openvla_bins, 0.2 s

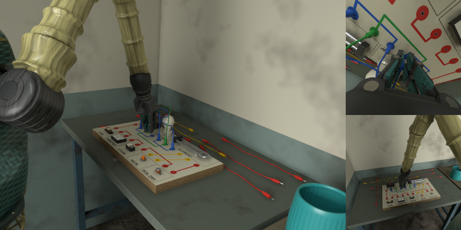R -98 51 1317, 12 83 55, -90 -15 42, 11. Base. Camera 566, 5 -94 -33

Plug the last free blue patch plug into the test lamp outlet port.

128 133 130 125 128 127 12 128 128 128
